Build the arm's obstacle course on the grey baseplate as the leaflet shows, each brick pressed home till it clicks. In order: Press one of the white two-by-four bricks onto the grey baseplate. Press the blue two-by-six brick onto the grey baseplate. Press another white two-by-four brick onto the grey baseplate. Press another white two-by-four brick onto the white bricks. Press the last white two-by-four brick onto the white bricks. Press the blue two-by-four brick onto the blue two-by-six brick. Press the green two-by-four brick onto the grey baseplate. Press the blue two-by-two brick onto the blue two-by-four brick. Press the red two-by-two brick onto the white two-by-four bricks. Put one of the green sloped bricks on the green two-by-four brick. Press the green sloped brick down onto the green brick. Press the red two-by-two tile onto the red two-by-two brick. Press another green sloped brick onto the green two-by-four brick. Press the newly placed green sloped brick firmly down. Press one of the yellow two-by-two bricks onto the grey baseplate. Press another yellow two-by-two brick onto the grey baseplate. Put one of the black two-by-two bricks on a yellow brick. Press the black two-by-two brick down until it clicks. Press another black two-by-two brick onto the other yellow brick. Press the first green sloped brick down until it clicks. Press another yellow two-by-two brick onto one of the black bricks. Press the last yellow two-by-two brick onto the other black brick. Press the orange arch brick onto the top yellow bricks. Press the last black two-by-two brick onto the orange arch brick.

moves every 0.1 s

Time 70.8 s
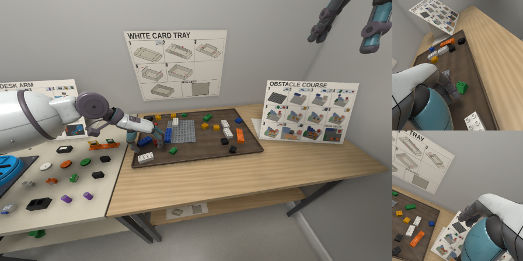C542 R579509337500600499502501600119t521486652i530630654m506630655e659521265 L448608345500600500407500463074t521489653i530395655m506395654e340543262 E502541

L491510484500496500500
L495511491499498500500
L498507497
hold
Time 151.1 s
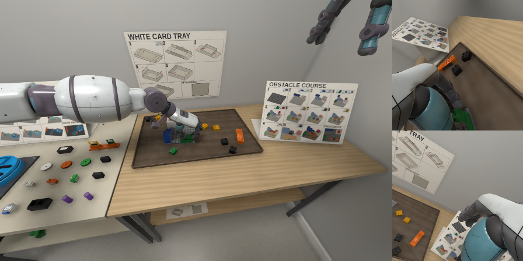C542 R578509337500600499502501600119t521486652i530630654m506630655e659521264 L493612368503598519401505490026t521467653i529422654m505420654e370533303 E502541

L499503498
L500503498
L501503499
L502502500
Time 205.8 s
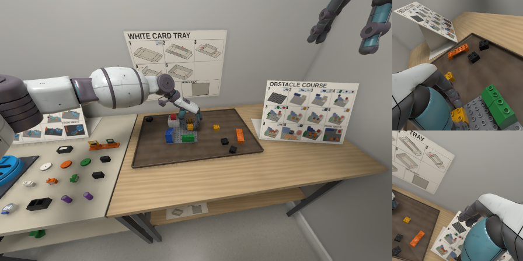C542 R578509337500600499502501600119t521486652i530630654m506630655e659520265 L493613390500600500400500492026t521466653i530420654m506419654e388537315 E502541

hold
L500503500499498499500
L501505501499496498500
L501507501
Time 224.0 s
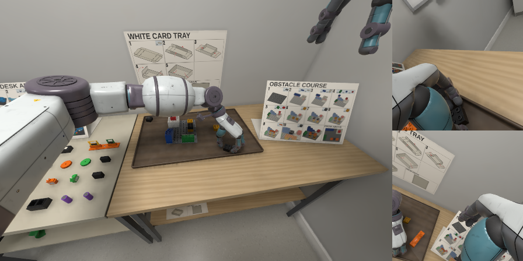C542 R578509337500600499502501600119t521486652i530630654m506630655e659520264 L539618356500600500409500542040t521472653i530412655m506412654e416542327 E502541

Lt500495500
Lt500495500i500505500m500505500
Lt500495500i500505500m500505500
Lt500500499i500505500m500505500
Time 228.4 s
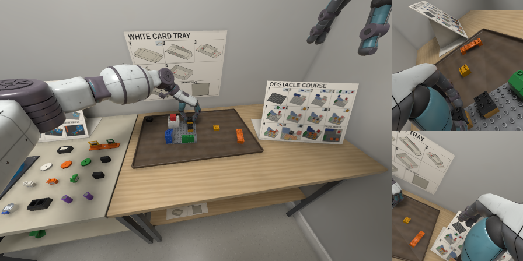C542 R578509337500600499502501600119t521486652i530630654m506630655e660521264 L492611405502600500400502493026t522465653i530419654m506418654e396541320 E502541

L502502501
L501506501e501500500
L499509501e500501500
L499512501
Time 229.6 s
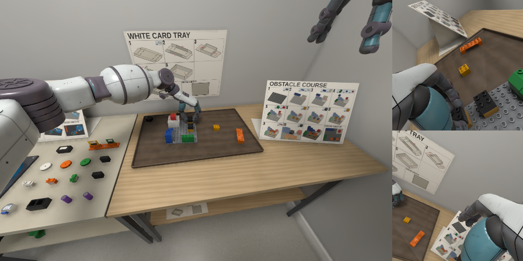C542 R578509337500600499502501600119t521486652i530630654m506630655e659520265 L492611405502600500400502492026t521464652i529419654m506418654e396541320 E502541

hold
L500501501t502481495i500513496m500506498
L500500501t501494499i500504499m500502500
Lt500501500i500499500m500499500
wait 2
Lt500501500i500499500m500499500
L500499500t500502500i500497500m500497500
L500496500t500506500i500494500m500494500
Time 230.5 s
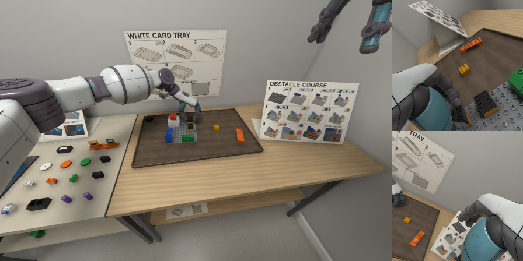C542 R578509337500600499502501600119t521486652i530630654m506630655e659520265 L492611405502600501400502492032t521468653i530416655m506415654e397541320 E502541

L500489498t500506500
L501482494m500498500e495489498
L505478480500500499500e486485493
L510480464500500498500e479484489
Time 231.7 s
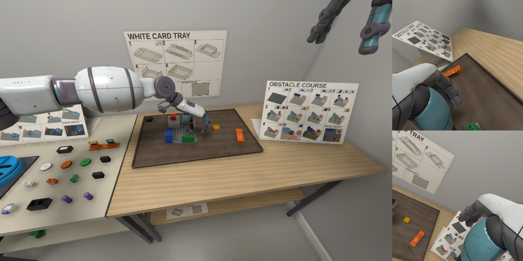C542 R578509337500600499502501600119t521486652i530630654m506630655e659521264 L502606372509600501401509492042t521473653i530411655m506411654e380534310 E502541

L500513500
L500513500
L500517500t500501501
L500520500
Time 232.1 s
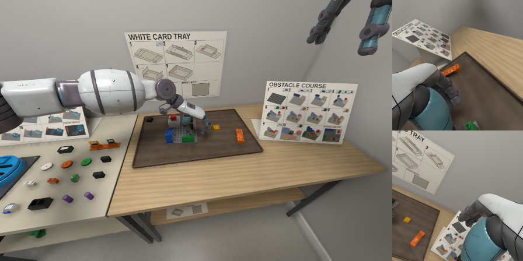C542 R578509337500600499502501600119t521486652i530630654m506630655e660521265 L502608372508600501401508492041t521473652i530411655m506411654e380535311 E502541

L500521501
L500520501t501502502
L500512500
L501504500t501503502e497503498
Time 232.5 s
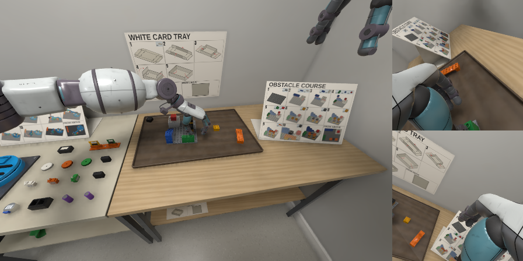C542 R578509337500600499502501600119t521486652i530630654m506630655e660521265 L502608373506600501401506492040t521471653i530411655m506411654e381535312 E502541

L501496500
L500489500t501504501
L499488499
Lt500500499
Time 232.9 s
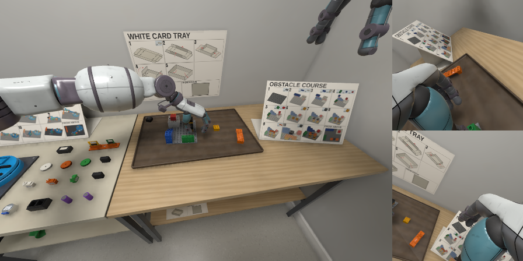C542 R578509337500600499502501600119t521486652i530630654m506630655e660521264 L502605371509600501401509492044t522475654i530411655m506411654e380534310 E502541

Lt500499499
L501501501
hold
hold
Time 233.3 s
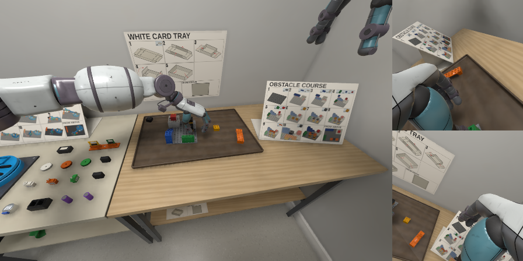C542 R578509337500600499502501600119t521486652i530630654m506630655e660521264 L502605371509600501401509492043t522474653i530411655m506411654e380534310 E502541

L501493501t499503500i500497500m500496501
L505487504500500501500t499504500i500495500m500495501
L516486512500500502500t500504500e519488512
L527491520500500503500m500498500e531490519
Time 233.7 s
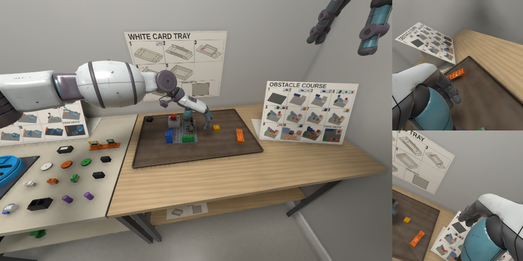C542 R578509337500600499502501600119t521486652i530630654m506630655e660521265 L504601373508600501401508492049t521477653i530407655m506407655e383531312 E502541

L537495528500500503500e544493525
L543499533500499504500e550496525
L543506533500499504500e555501525
L539514529500499504500e551506520
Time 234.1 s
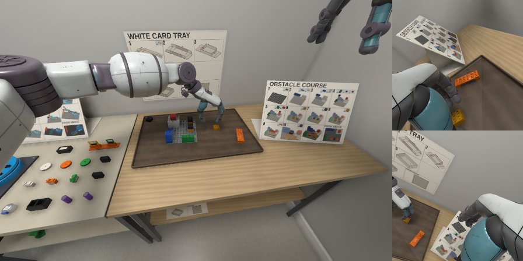C542 R578509337500600499502501600119t521486652i530630654m506630655e659520265 L522599387503600499400503492052t522478653i530406655m506406655e404530323 E502541

L529523522e541510515
L519527515
L508525507
L502518502501500500500
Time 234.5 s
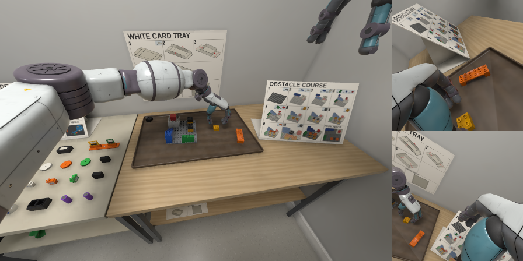C542 R578509337500600499502501600119t521486652i530630654m506630655e659520264 L531610393500600499400500491052t522478653i530406655m506406655e416535327 E502541

L499509501
L500504500
hold
hold
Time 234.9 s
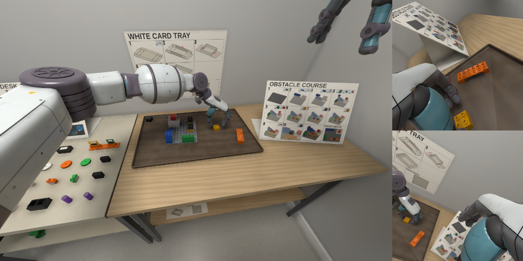C542 R578509337500600499502501600119t521486652i530630654m506630655e659520264 L531612394500600500400500491052t522478653i530406655m506406655e417537327 E502541

L499507500501499500500t500497500i500502500m500502500
L499513500t500494500i500505500m500506500
L500514500i500505500
L500510501t500495500i500505500m500506500e503502501
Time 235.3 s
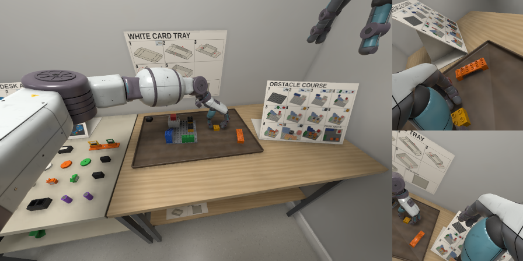C542 R578509337500600499502501600119t521486652i530630654m506630655e660521264 L531616394500600500400500491043t522473653i530410655m506411655e417539327 E502541

L500507500t500496500i500505500m500506500e502501501
L500503500t500496500i500505500m500506500
Lt500496500i500505500m500506500
Lt500495500i500505500m500506500
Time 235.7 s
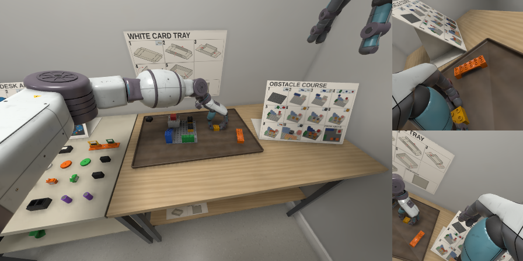C542 R578509337500600499502501600119t521486652i530630654m506630655e659520264 L531618394500600500400500491031t522469653i530416655m506418655e417539327 E502541

Lt499495500i500505500m500506500
Lt499500500i500502500m500500499
Lt500490497i500506498m500504498
L500499500t502479494i500512496m500507497
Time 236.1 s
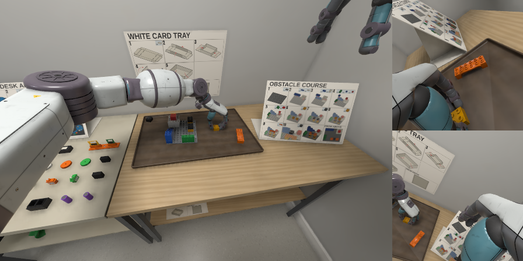C542 R578509337500600499502501600119t521486652i530630654m506630655e659520264 L531618394500600500400500491028t521468654i530419655m506420655e417539327 E502541

L500492500t503471491i500516495m500510497
L499481500m500510496
L493467499i500517495e492482498
L484459498e484477495
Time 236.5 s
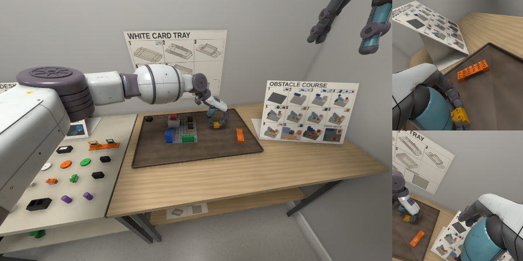C542 R578509337500600499502501600119t521486652i530630654m506630655e659520264 L529610394500600501400500491026t522466653i530420654m506421655e415535327 E502541

L469462496e473479491
L454472495499501500500e461486485
L445486494e457495483
L443497494499501500500e458501482
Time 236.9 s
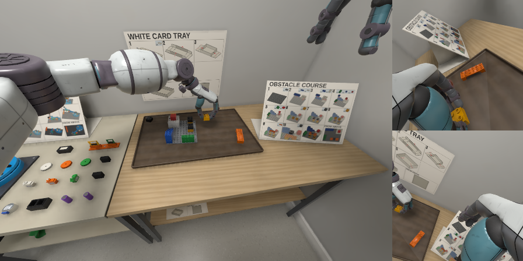C542 R578509337500600499502501600119t521486652i530630654m506630655e659521265 L512598392500600501400500491026t522466653i530420654m506421654e400529321 E502541

L448505495e462506482
L458509496499501501500e470507484
L474515497499501501500e483509491
L488514499e493505496
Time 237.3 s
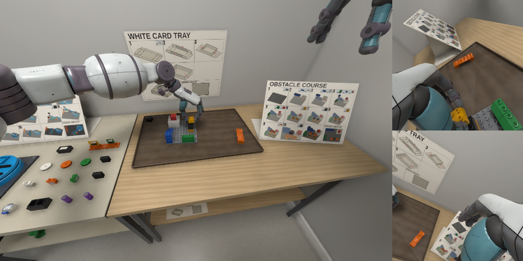C542 R578509337500600499502501600119t521486652i530630654m506630655e660520265 L495601390500600501400500492026t522466653i530420654m506421654e387531315 E502541

L497510500e499503499
hold
L500501499
hold
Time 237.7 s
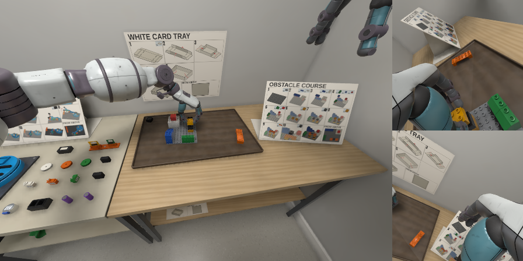C542 R578510337500600499502501600119t521486652i530630654m506630655e660521264 L494604390500600500400500493026t522466653i530420654m506421654e387533315 E502541

L500501500
L501504500500503499500
L501507499499506499500
L501507500
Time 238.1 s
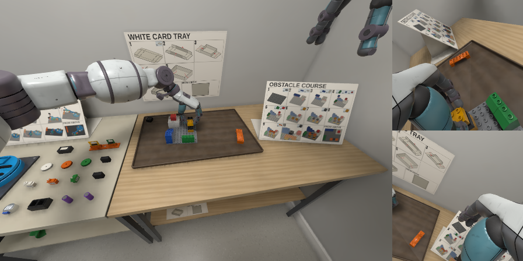C542 R578510337500600499502501600119t521486652i530630654m506630655e660521264 L494606390501600500400501497026t522466653i530420654m506421654e388535315 E502541

L501505500
L501504500
L500503501
L499503501
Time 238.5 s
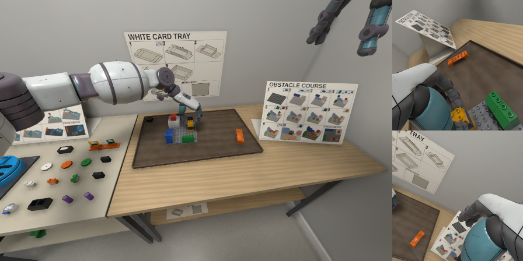C542 R578510337500600499502501600119t521486652i530630654m506630655e660521265 L494607390501600499400501498025t522466653i530420654m506421654e388536316 E502541

L498503500
L498503499
L499503498
L500503498
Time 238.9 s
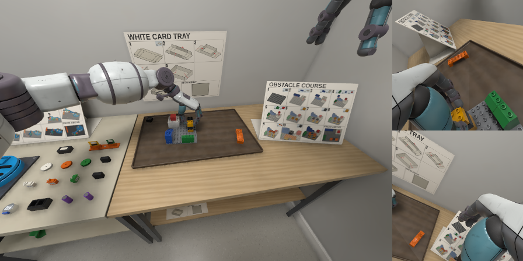C542 R578510337500600499502501600119t521486652i530630654m506630655e659521264 L494607390501600500400501498025t522466653i530420654m506421654e388536315 E502541

L501503498
L502503500
L502504501
L500508501
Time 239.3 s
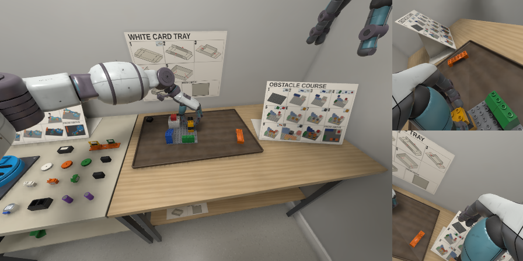C542 R578510337500600499502501600119t521486652i530630654m506630655e660521264 L494607390501600500400501498025t522466653i530420654m506421654e388536316 E502541

L499511500
L499514500
L499514500
L499514500
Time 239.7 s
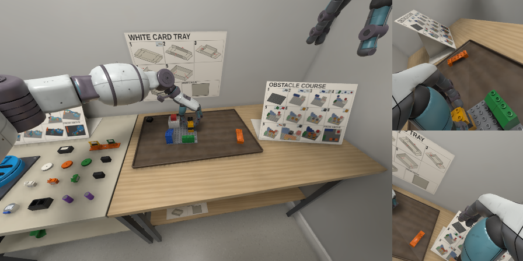C542 R578510337500600499502501600119t521486652i530630654m506630655e660521265 L494608390501600500400501498025t522466653i530420654m506421654e388538316 E502541

hold
L499509500e501500501
L499505500e498498499
L499504500e498500499
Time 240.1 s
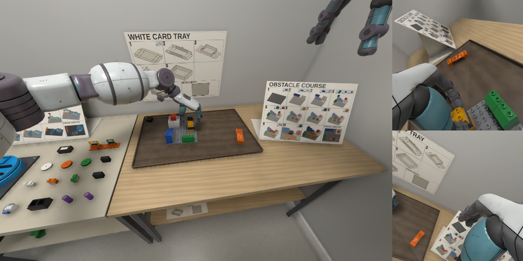C542 R578509337500600499502501600119t521486652i530630654m506630655e659521265 L494607390501600500400501498025t522466653i530420654m506421654e388536316 E502541

Le500501500
hold
hold
L499503500t502480494i499513496m500508497
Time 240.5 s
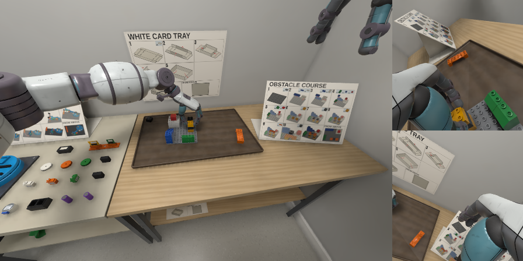C542 R578509337500600499502501600119t521486652i530630654m506630655e659521265 L494607390501600500400501498025t522466653i530420654m506421654e388536316 E502541

L499501500t500493498i500504499m500503499
Lt500501500i500499500m500499500
hold
L500501500i500499500m500499500
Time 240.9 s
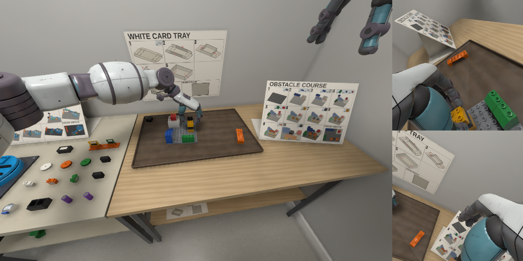C542 R578509337500600499502501600119t521486652i530630654m506630655e659521264 L494607389501600499400501498029t522468653i530418655m505419654e388536315 E502541

L500500500t500501500
L500499500t500503500i500498500m500497500
L500497500t500507500i500493500m500492500
L500490500t500509500i500490500m500489500
L499484501i500491500m500490500
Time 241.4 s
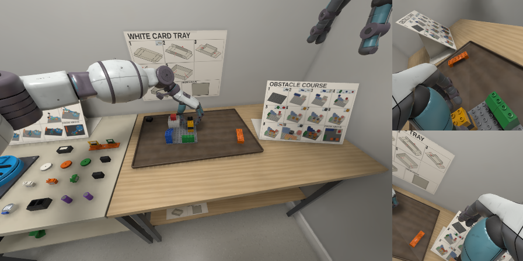C542 R578509337500600499502501600119t521486652i530630654m506630655e659521264 L494604389501600499400501498046t521476653i530409655m505409655e388535315 E502541

L493483508502500500500
L484485517503500500500e497493498
L475489528505499500500e497494498
L468494536506499500500e498500499
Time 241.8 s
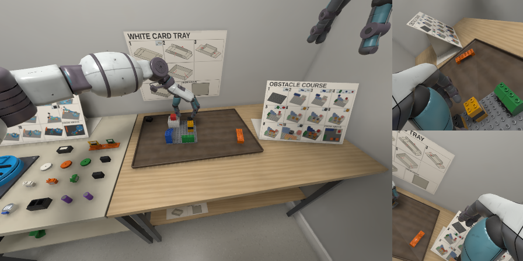C542 R578509337500600499502501600119t521486652i530630654m506630655e659521265 L486599399501600505400501497052t521478653i530406655m505405655e387533314 E502541

L464499540507499501500e499504499
L463503541507499501500e502507502
L465508540507499501500e504509503
L468517536507499501500e505513504
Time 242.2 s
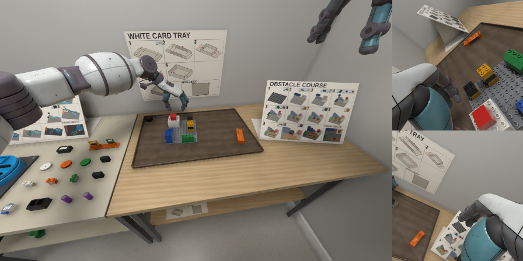C542 R578509337500600499502501600119t521486652i530630654m506630655e659520265 L470601416500599514400500496052t521478653i530406655m505405655e388535315 E502541

L476523528506499501500e504514502
L484528518504499501500e504515502
L493525509e504513502
L498519503e501509499
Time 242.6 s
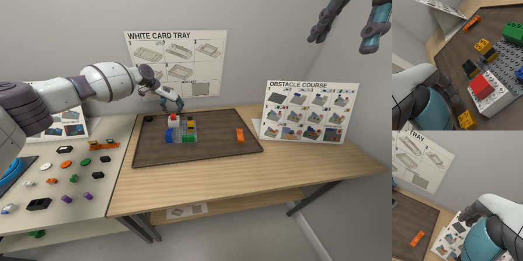C542 R578509337500600499502501600119t521486652i530630654m506630655e659520264 L465611423499598518400500495052t521478653i530406655m505405655e390542316 E502541

L500510500
hold
L500499500501500500500
hold
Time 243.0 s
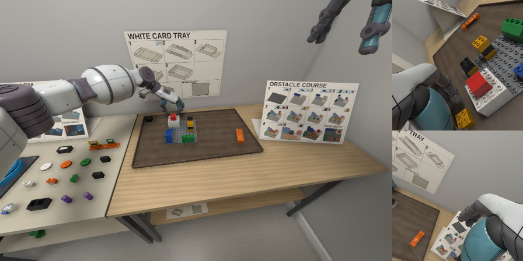C542 R578509337500600499502501600119t521486652i530630654m506630655e659520264 L465613423499598519400500495052t521478653i530406655m505405655e390543316 E502541

L500501500t500497500i500502500m500502500
L500507500t500494500i500505500m500505500
L499512501
L499513501t500496500i500505500m500505500
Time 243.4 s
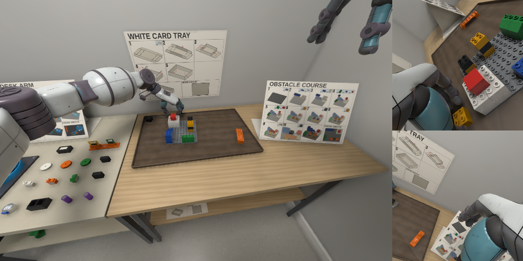C542 R578509337500600499502501600119t521486652i530630654m506630655e659521264 L464615423499598519400500495043t522473653i530410655m505409654e390545316 E502541

L500511501t500496500i500505500m500505500
L501508500i500505500m500505500
Lt500496500i500505500m500505500
L500500500t500496500i500505500m500505500
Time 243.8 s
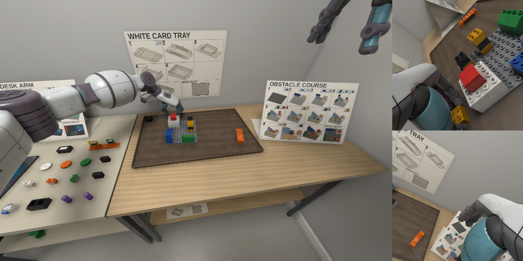C542 R578509337500600499502501600119t521486652i530630654m506630655e659520264 L464619423499598519400500495032t522469653i530417655m505416655e390546316 E502541

Lt500496500i500505500m500505500
Lt499501500i500506500m500505500
Lt500495499i499503499m500501499
Lt501484496i499508497m501503498
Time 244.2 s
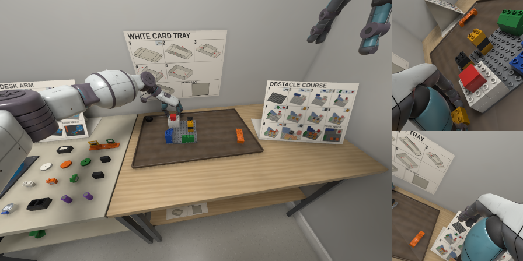C542 R578509337500600499502501600119t521486652i530630654m506630655e659520264 L464618423499598519400500495028t522469653i530420655m505419654e390546316 E502541

L500499500t502473492i499513495m501506497
L500492500t503473492i500516495m501508497
L501482499i500517495m500509497e498488500
L505469496e496480499
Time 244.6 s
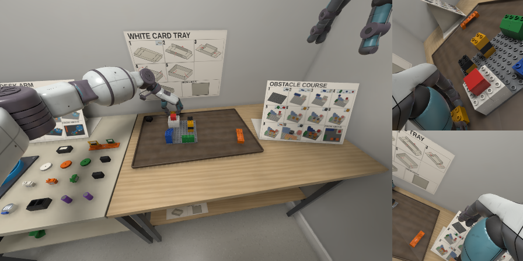C542 R578509337500600499502501600119t521486652i530630654m506630655e660520264 L465613423499598520400500495026t522466653i530420654m506419654e390544316 E502541

L511461492e495478498
L522462485500499500500e495478498
L533471478e497481499
L542484473499499500500e499483498
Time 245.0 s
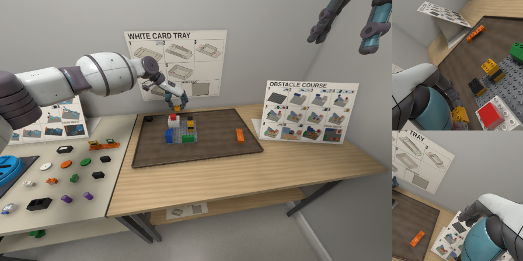C542 R578509337500600499502501600119t521486652i530630654m506630655e659520265 L476599416499598520400500494026t522466653i530420655m506419654e388535315 E502541

L544496471e502488500
L540504474
L532509479500499499500
L519513488
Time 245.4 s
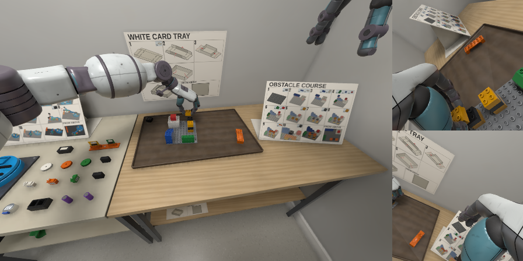C542 R578510337500600499502501600119t521486652i530630654m506630655e659521264 L491602406498598519400500492026t522466653i530420655m506419654e389532316 E502541

L508513494
L502509498
hold
hold
